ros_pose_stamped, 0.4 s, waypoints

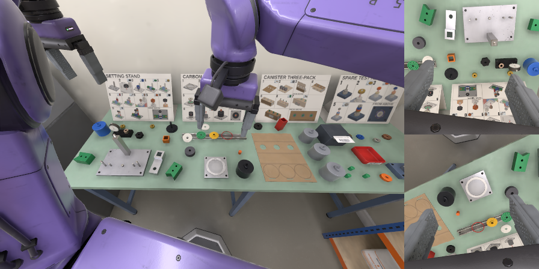R 357 30 417, 0 0 -100, 0 100 0, 94. L 402 428 471, 0 0 -100, 0 100 0, 94. Base. Camera 125 20 648, 63 16 -76, 25 -97 0
right_pose: {position: {x: 0.3572, y: 0.0297, z: 0.4168}, orientation: {x: 0.001, y: 1.000, z: 0.000, w: 0.001}}
right_gripper: {position: 0.0940}
left_pose: {position: {x: 0.4023, y: 0.4280, z: 0.4709}, orientation: {x: 0.000, y: 1.000, z: -0.001, w: 0.001}}
left_gripper: {position: 0.0940}
base: {forward: 0.0000, left: 0.0000, turn_left: 0.000}

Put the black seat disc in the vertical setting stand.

right_pose: {position: {x: 0.3581, y: 0.0281, z: 0.4166}, orientation: {x: 0.000, y: 1.000, z: 0.001, w: 0.000}}
left_pose: {position: {x: 0.4039, y: 0.4265, z: 0.4708}, orientation: {x: 0.001, y: 1.000, z: 0.000, w: 0.000}}
base: {forward: 0.0349, left: -0.0038, turn_left: -0.224}
